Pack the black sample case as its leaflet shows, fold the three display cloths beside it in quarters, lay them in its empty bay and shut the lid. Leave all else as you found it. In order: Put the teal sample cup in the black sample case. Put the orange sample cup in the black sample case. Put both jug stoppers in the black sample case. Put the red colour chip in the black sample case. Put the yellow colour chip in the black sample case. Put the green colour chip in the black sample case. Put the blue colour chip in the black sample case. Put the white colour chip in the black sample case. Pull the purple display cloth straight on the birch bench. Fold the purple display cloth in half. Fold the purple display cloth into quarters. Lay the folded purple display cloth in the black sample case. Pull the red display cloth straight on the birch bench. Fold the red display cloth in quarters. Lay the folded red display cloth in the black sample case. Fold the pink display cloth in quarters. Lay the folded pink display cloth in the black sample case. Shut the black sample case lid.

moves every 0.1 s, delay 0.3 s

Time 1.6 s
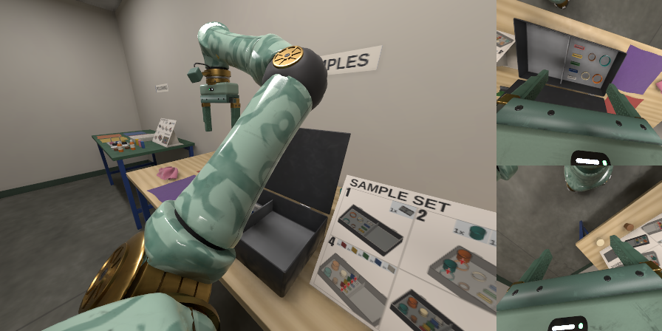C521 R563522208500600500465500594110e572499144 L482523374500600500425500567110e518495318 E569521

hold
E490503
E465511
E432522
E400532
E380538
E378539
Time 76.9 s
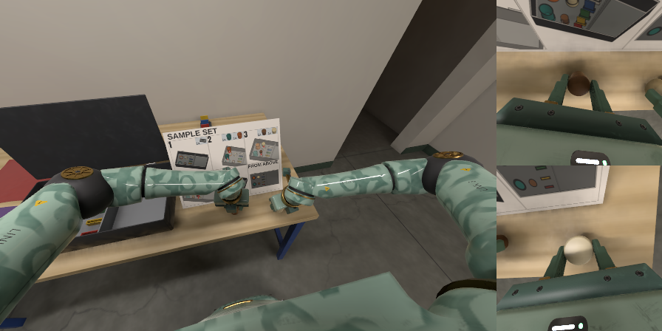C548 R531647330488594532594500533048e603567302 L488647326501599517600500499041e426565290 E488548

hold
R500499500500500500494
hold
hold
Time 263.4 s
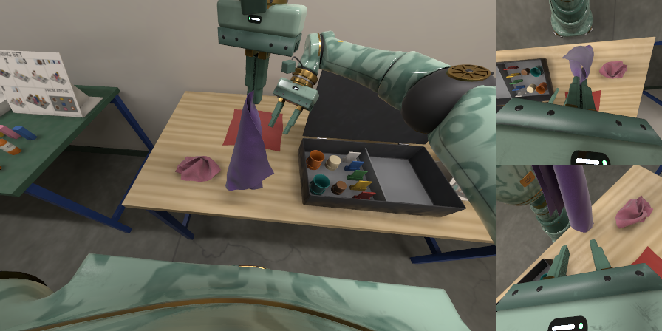C555 R523587342457575449423500564040e573538304 L504547318495599487408500540002e439491300 E505555

hold
hold
hold
hold
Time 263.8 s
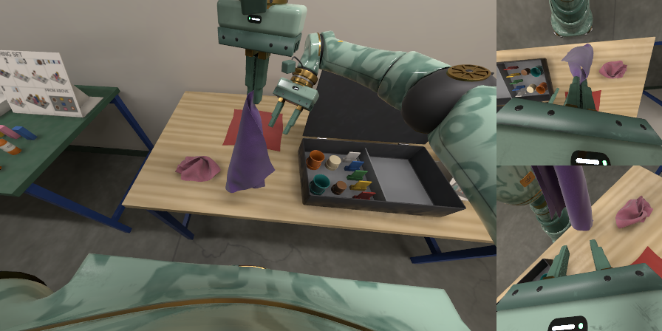C555 R523587342457575449423500564040e573538304 L504547318495599487408500540002e439491300 E505555

hold
hold
hold
hold
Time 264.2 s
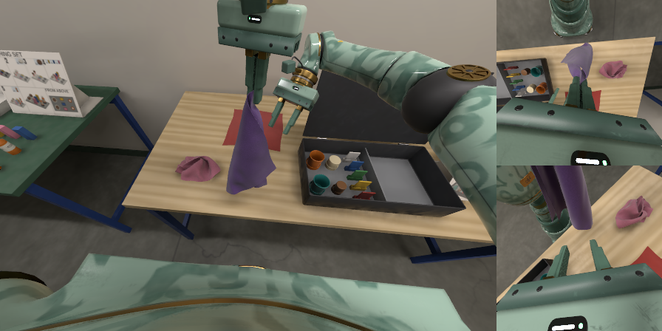C555 R523587342457575449423500564040e573538304 L504547318495599487408500540002e439491300 E505555

hold
hold
hold
hold
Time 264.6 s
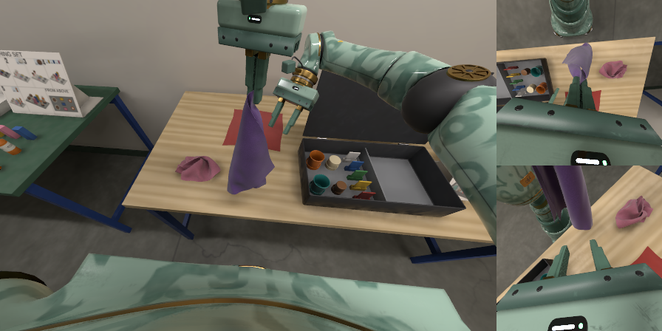C555 R523587342457575449423500564040e573538304 L504547318495599487408500540002e439491300 E505555

hold
hold
hold
hold
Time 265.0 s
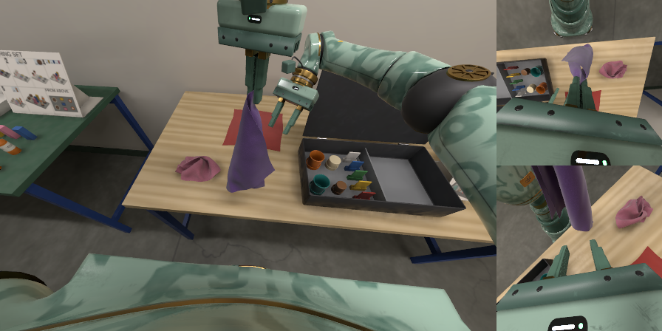C555 R523587342457575449423500564040e573538304 L504547318495599487408500540002e439491300 E505555

hold
hold
hold
hold
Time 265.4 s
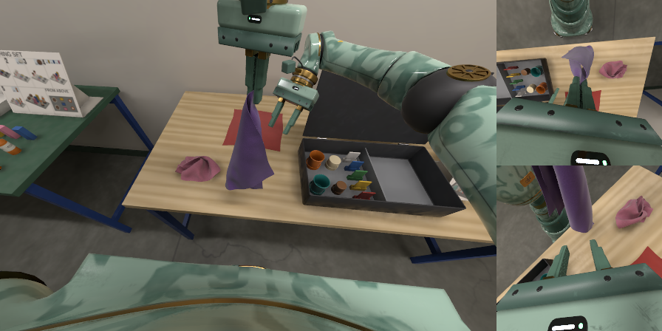C555 R523587342457575449423500564040e573538304 L504547318495599487408500540002e439491300 E505555

hold
hold
hold
hold
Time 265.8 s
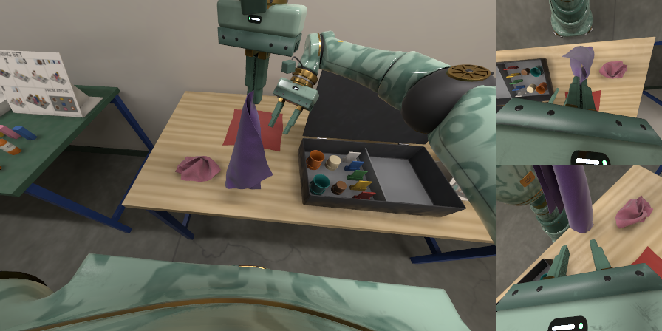C555 R523587342457575449423500564040e573538304 L504547318495599487408500540002e439491300 E505555

R500500498499501501494
R501500496499502502500
R504501493498504502500
R506501490497506503500
R507501487496508504500
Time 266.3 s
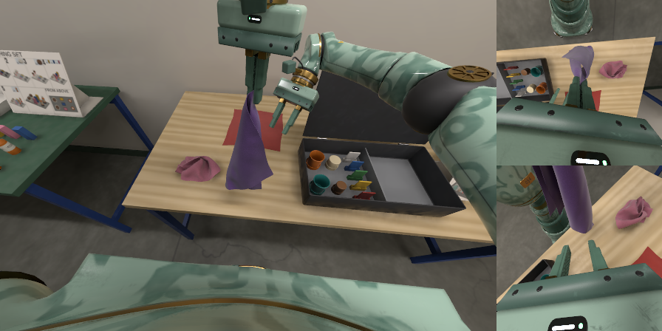C555 R523587341456574449424500565034e575539303 L504547318495599487408500540002e439491300 E505555

R508501484496510506500
R510502482495512507500
R511502480494513507500
R510502479494513507500
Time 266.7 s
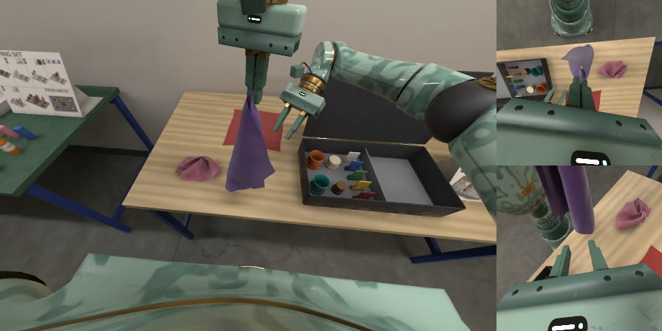C555 R526588336446568451432499573034e589542299 L504547318495599487408500540002e439491300 E505555

R508502479495512507500
R505503479495512508500e533515473
R502503478495513508500e530514473
R499503478496513508500e527514472
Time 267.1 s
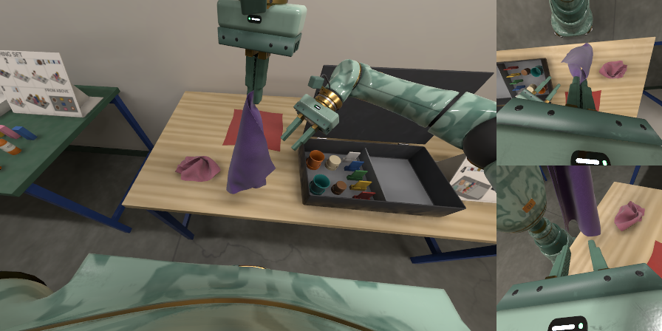C555 R530589328431559458447499585034e605550289 L504547318495599487408500540002e439491300 E505555

R496503478496513508500
R494504478497512508500
R494504480497511507500
R495502484498509506500
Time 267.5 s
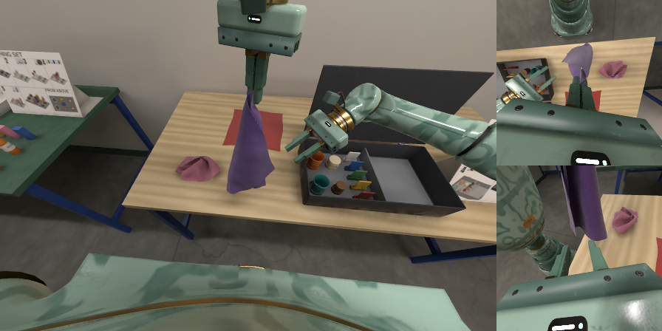C555 R530590318418547469465499594034e617556277 L504547318495599487408500540002e439491300 E505555

R496502487498507505500
R497501491499504503500
R498501494499503502500
hold
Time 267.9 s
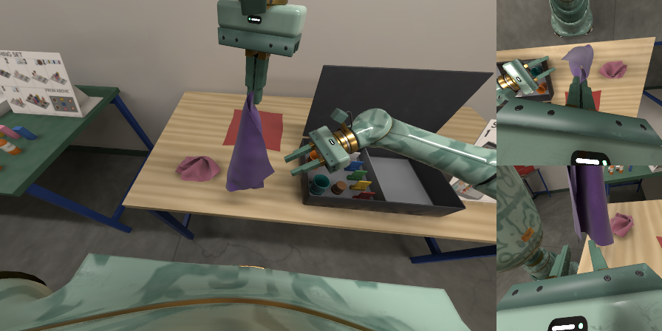C555 R528592311410539480478500598034e623560268 L504547318495599487408500540002e439491300 E505555

L500500500
hold
hold
hold
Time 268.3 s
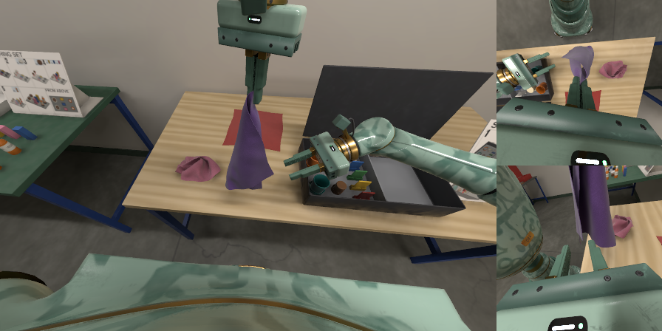C555 R527592310409537482481501598034e624561266 L504547319495599487408500540002e439491300 E505555

hold
hold
hold
hold
hold
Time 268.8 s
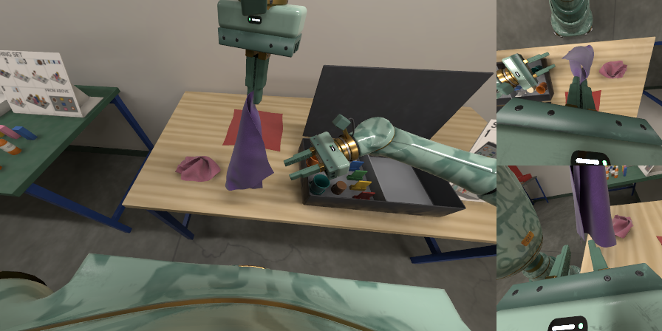C555 R527592310409537482481500598034e624561266 L504547319495599487408500540002e439491300 E505555

hold
hold
hold
hold
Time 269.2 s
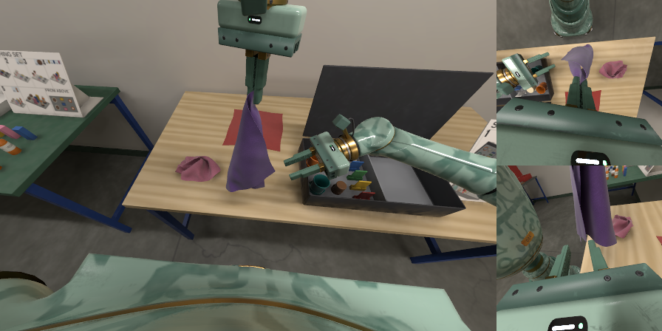C555 R527592310409537482481500598034e624561266 L504547319495599487408500540002e439491300 E505555

hold
hold
hold
hold
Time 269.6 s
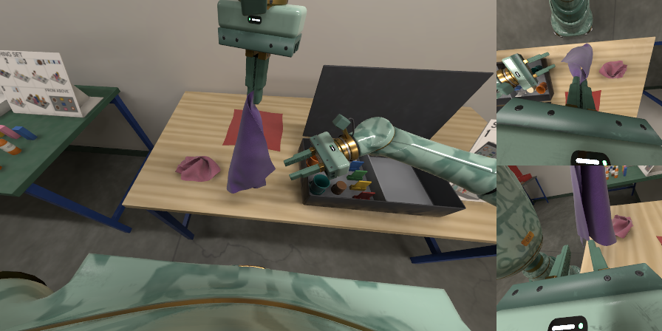C555 R527592310409537482481500598034e624561266 L504547319495599487408500540002e439491300 E505555

hold
hold
hold
hold
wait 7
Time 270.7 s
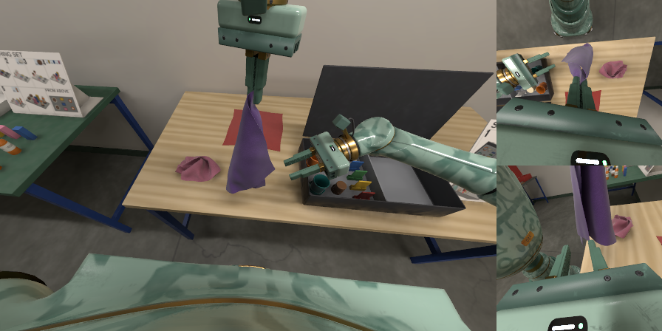C555 R527592310409537482481500598034e624561266 L504547319495599487408500540002e439491300 E505555

hold
hold
hold
hold
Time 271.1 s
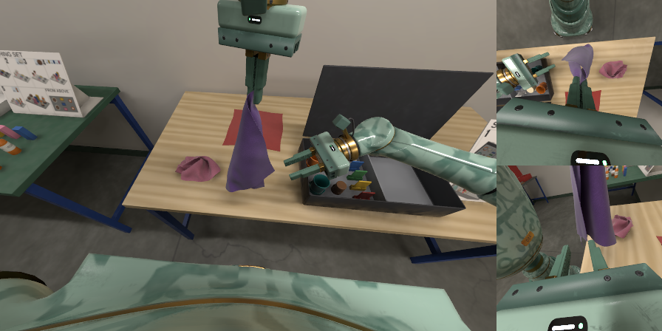C555 R527592310409537482481500598034e624561266 L504547319495599487408500540002e439491300 E505555

hold
hold
hold
hold
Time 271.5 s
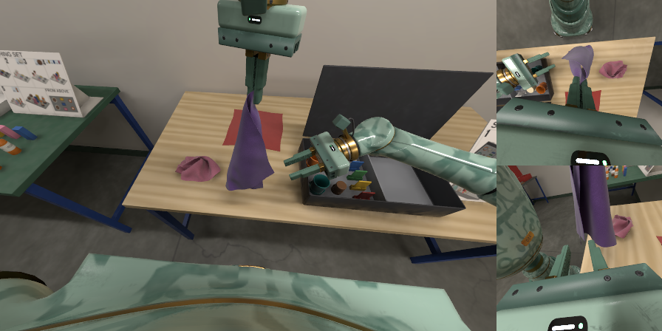C555 R527592310409537482481500598034e624561266 L504547319495599487408500540002e439491300 E505555

hold
hold
hold
hold
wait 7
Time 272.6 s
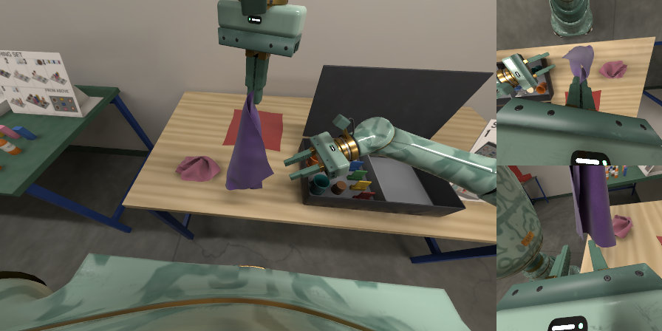C555 R527592310409537482481500598034e624561266 L504547319495599487408500540002e439491300 E505555

hold
hold
hold
hold
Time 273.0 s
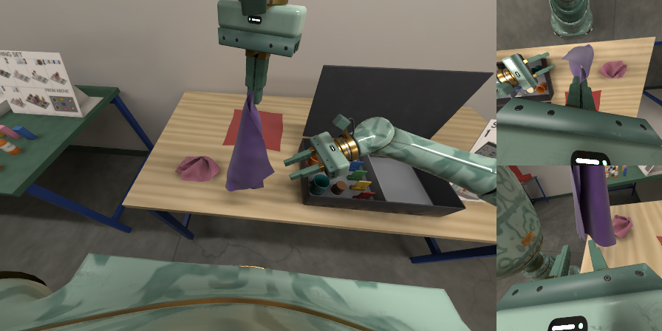C555 R527592310409537482481500598034e624561266 L504547319495599487408500540002e439491300 E505555

hold
hold
hold
hold
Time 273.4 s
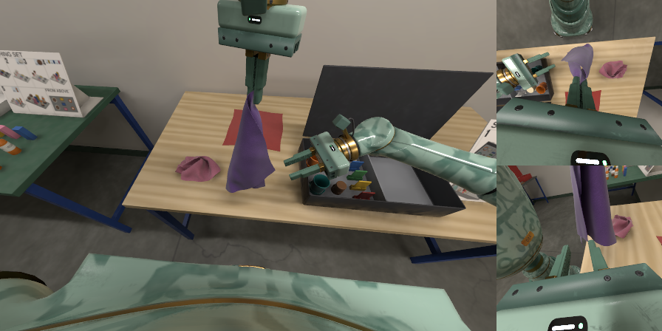C555 R527592310409537482481500598034e624561266 L504547319495599487408500540002e439491300 E505555

hold
hold
hold
hold
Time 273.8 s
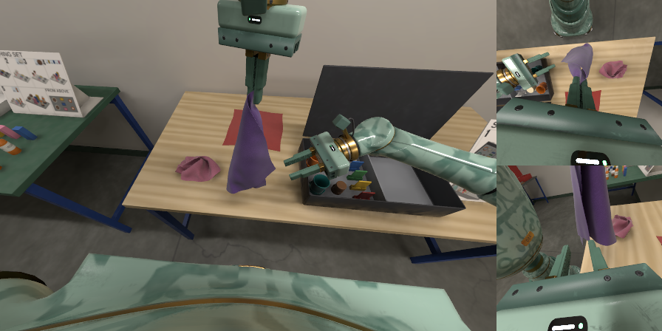C555 R527592310409537482481500598034e624561266 L504547319495599487408500540002e439491300 E505555

hold
hold
hold
hold
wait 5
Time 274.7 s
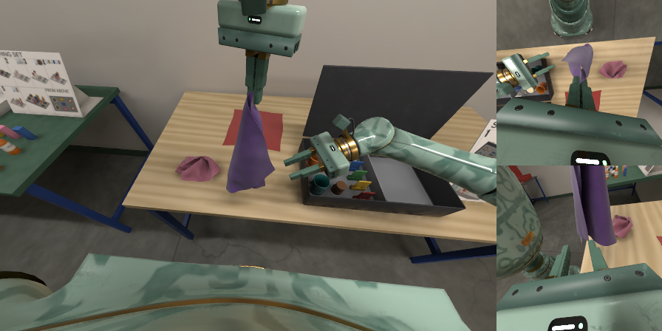C555 R527592310409537482481500598034e624561266 L504547319495599487408500540002e439491300 E505555

hold
hold
hold
hold
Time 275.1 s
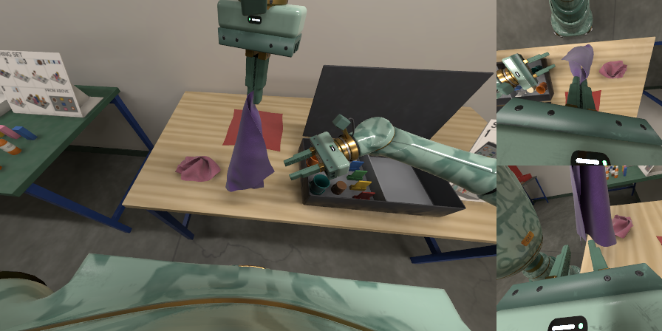C555 R527592310409537482481500598034e624561266 L504547319495599487408500540002e439491300 E505555

hold
R498500500500499500506
R496501501500498500500
R493503502501497500500
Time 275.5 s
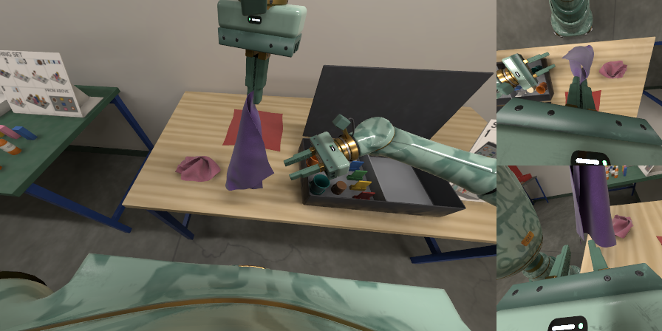C555 R527592310409537482481500598034e624561266 L504547319495599487408500540002e439491300 E505555

R490505503501496500500
R488506503500496500500
R486507501500497500500
R484507498
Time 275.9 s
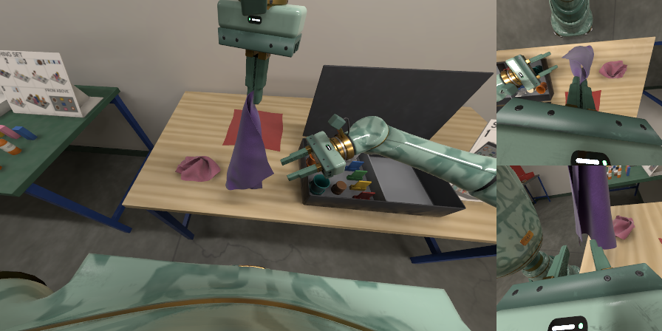C555 R524594311410537478476500597040e621562270 L504547319495599487408500540002e439491300 E505555

R484506496
R486505496
R487505496
R491503497
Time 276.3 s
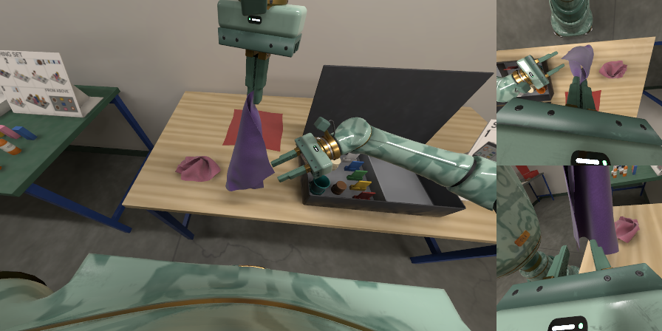C555 R518597311410537476474500596040e617565273 L504547319495599487408500540002e439491300 E505555

R495502498
R497501499
hold
hold
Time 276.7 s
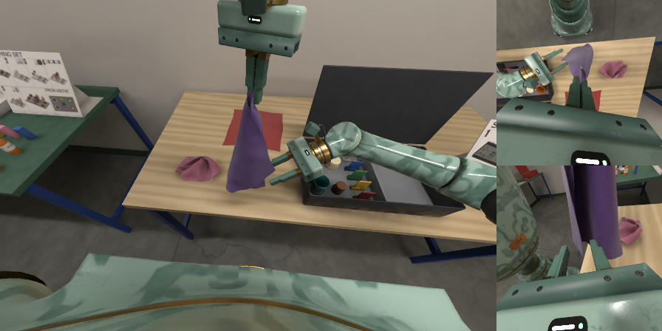C555 R514598310410537476474500597040e615566275 L504547319495599487408500540002e439491300 E505555

hold
R500499499500499500460
hold
hold
R500500500
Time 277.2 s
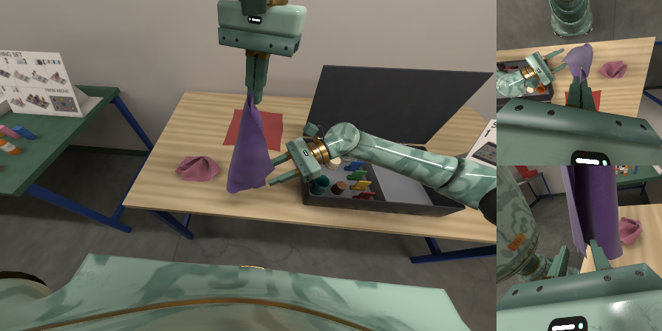C555 R514598310410537476474500597038e615566275 L504547319495599487408500540002e439491300 E505555

hold
hold
hold
hold
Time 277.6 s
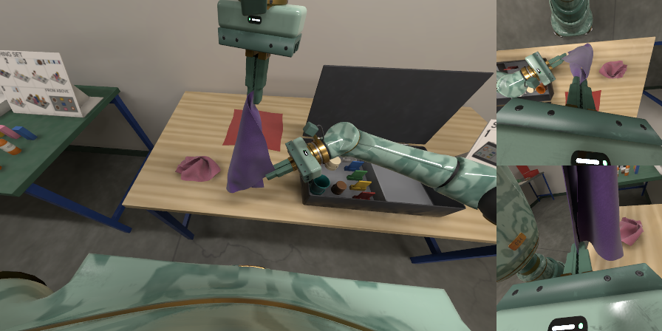C555 R514598310411537475473500596002e615566275 L504547319495599487408500540002e439491300 E505555

hold
hold
hold
hold
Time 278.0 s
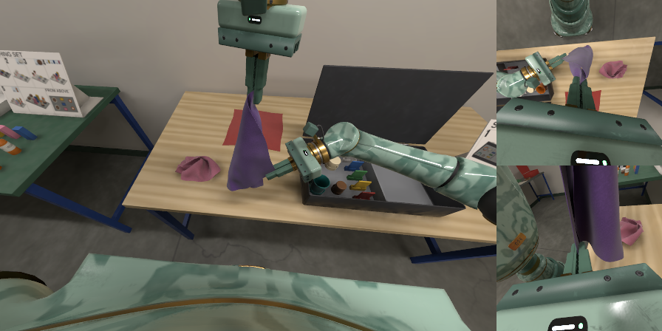C555 R514598310411537475473500596002e615566275 L504547319495599487408500540002e439491300 E505555

hold
hold
hold
hold
hold
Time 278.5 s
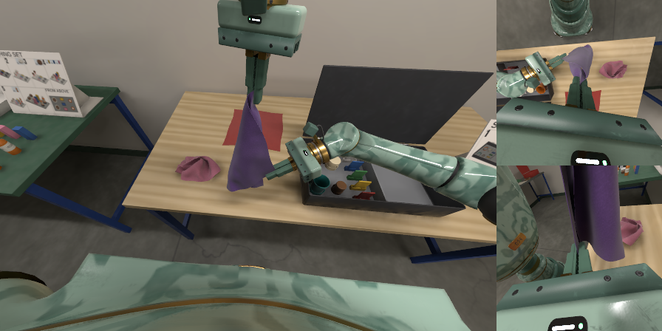C555 R514598310411537475473500596002e615566275 L504547319495599487408500540002e439491300 E505555

hold
hold
hold
hold
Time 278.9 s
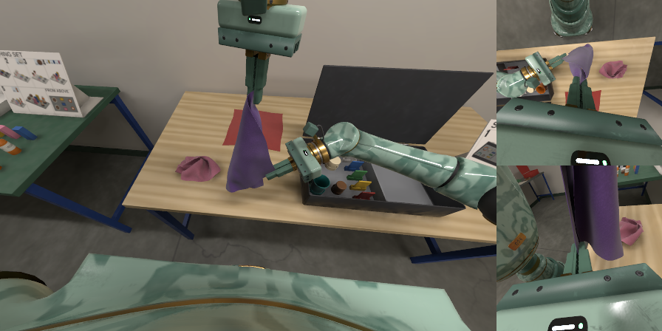C555 R514598310411537475473500596002e615566275 L504547319495599487408500540002e439491300 E505555

hold
R501499500500501499500
L499500499500498500500
R502498499501501498500 L498500499500496500500
R503497499501501497500 L497501499500495500500
R504496499501501496500 L496502499501494500500
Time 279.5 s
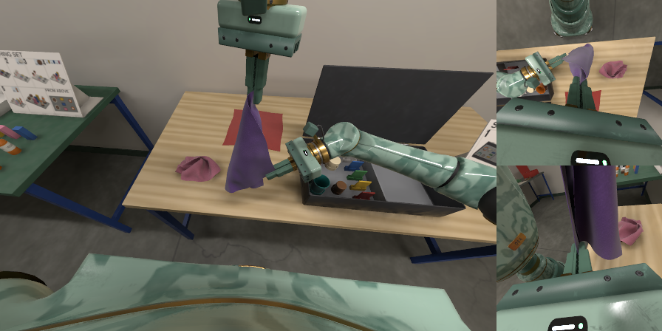C555 R514598310411538476474500597002e615566275 L504547319495599487408500540002e439491300 E505555

R504496499501502495500 L496502499501492500500
R506495500501502494500 L495502499501489500500
R507494500501503493500 L494503499501488500500
R508494499501503492500 L493503500501487500500
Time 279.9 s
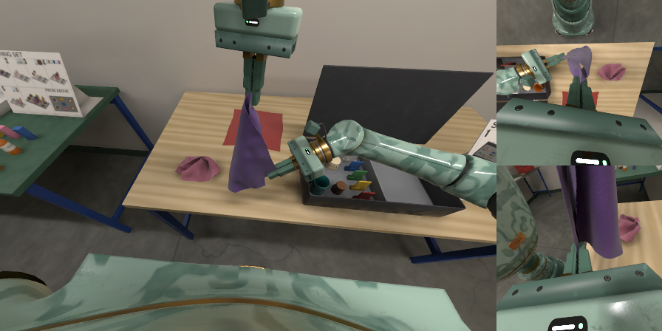C555 R515597310412542478476500597002e617563274 L503548318496599488405500532002e437491300 E505555

R508493499501503491500 L492503500501486500500e490499498
R508493499501503491500 L492503499501485500500e490498497
R508493499502503491500e506480500 L492504499501485500500
R509493499502503491500 L493504500501486500500
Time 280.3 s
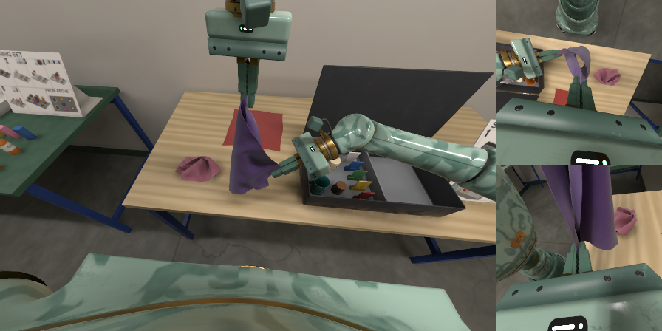C555 R518595310416552482480501598002e620557274 L500550318498599489401499514002e433492300 E505555

R509493500501503491500 L493504499501486500500
R509493500501503491500 L492504499501485500500
R508492499501503492500 L492503499501485500500
R508492499501503492500 L493503500501486500500
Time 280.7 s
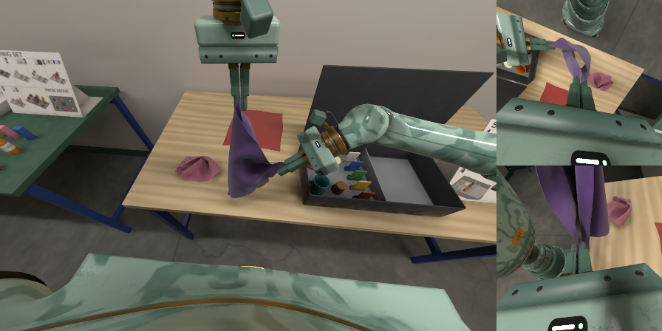C555 R522592309424563488485501599002e622549274 L497551318500599490400499492002e428492299 E505555

R509493499502503491500 L493504500501486500500
R509493499502503491500 L492504500501485500500
R508493500501503491500 L492504499501485500500
R507492500500503491500 L492505499501486501500
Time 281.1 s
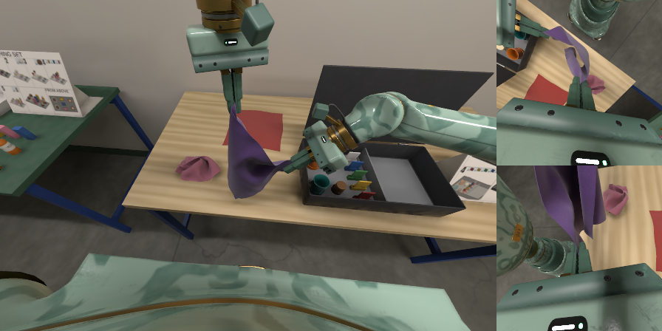C555 R526589309431572492490501599002e623543273 L494553318502600492405500470002e424492299 E505555

R506492500500503490500 L492506499501486501500
R506492500501503490500 L492507499501486501500
R505492500501503490500 L491507499501485501500
R505492500500503490500 L491507499500485500500
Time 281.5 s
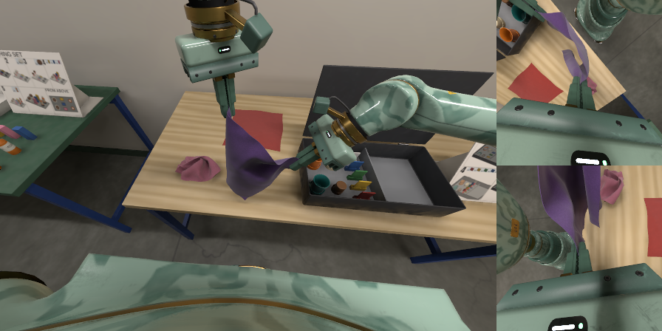C555 R529586309442581496494501600002e623537274 L491555319503600494413500450002e420493298 E505555

R504492501500503490500 L491507499500486500500
R504491501500502490500 L491508500501486501500
R504491501500502490500 L491509499501485501500e494499497
R504492500499503490500 L491509499501485501500
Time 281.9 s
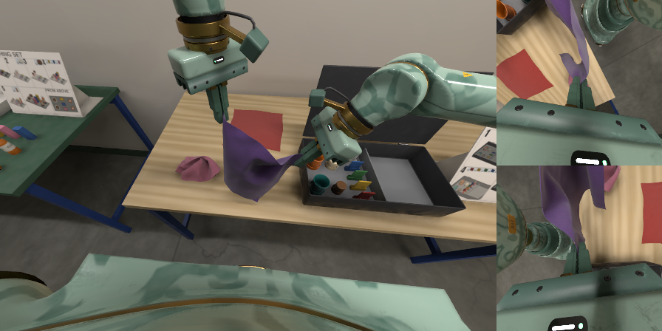C555 R532583309454589499499501600002e620531277 L487559318504600495427499432002e416494298 E505555

R504492500499503490500 L491508499501486501500
R504491500500502490500 L491508499500486501500
R504491501500503490500 L491508499500486501500
R504491501500503490500 L491508499501485501500
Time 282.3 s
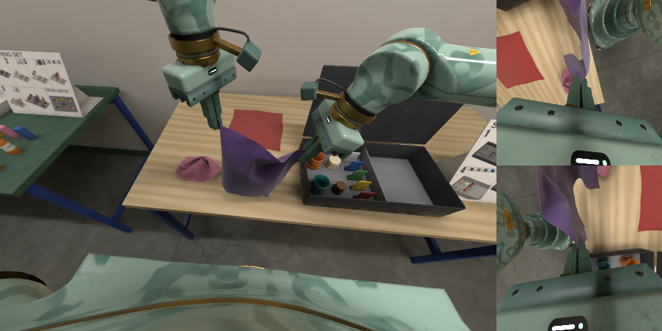C555 R533580310468595500503501600002e616525280 L483563318503600497443499418002e413495297 E505555

R504491500500503490500 L491508499501485501500
R504491500500502490500 L491508499501487501500
R504492500500502491500 L492507499500488501500
R504493500500502492500 L493506499500489501500
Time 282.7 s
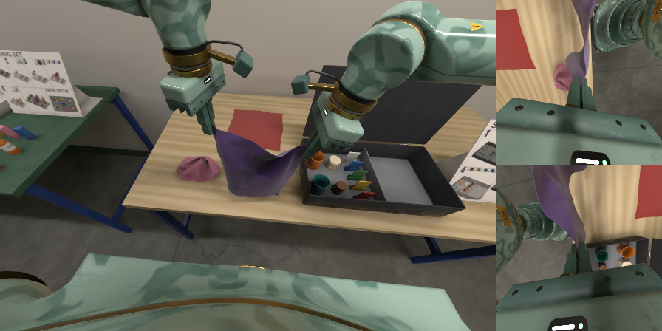C555 R535576310482598500507501600002e611518283 L479567318502600499463499407002e410496296 E505555

R503494500500502493500 L494505499501490501500
R502495500500502495500 L495504499501492501500
R502496500500501496500 L496503499500494500500
R501497500500501497500 L498502499500496500500
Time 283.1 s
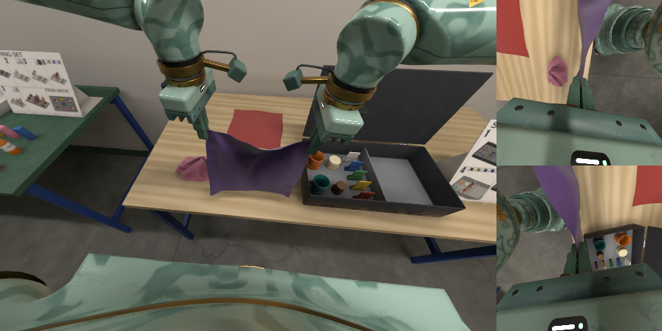C555 R537573310495600501510500599002e607512285 L476570318501600499479500402002e408497296 E505555

R500498500 L499501500500498500500
L499500500500499500500
hold
L500500499
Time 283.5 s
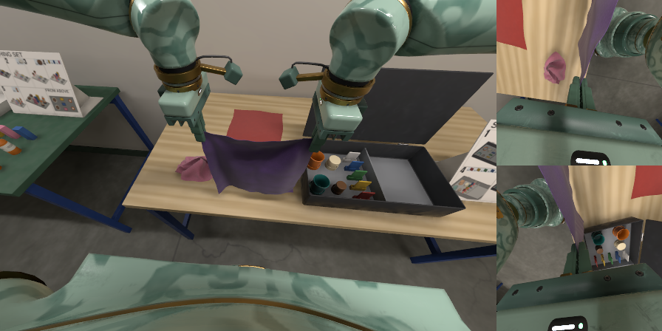C555 R537571310500600500512499599002e605510285 L474571318500600500487500401002e408498296 E505555

hold
hold
hold
hold
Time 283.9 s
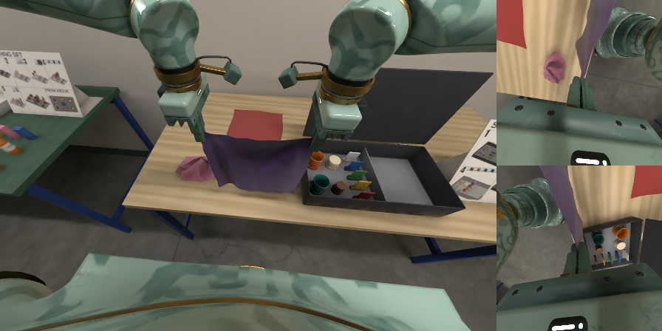C555 R537571310500600501512499599002e605510285 L474571318500600500488500401002e407498296 E505555

hold
hold
hold
hold
